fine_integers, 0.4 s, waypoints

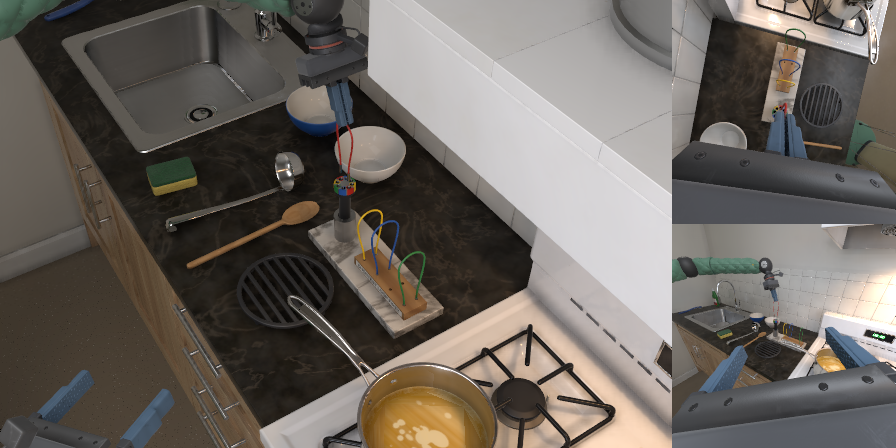R 650 -322 401, 48 87 -10, 85 -44 28, 110. L 929 290 298, 19 -34 -92, -87 -49 0, 2. Camera 872 -853 1192, 3 70 -71, 100 -4 -1
65009,-32151,40098,-15747,-12589,-16864,11000,92892,29040,29844,25015,-14638,5107,227

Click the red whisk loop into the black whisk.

65054,-32060,40089,-15775,-12568,-16883,11000,92901,28859,27852,25030,-14629,5102,15
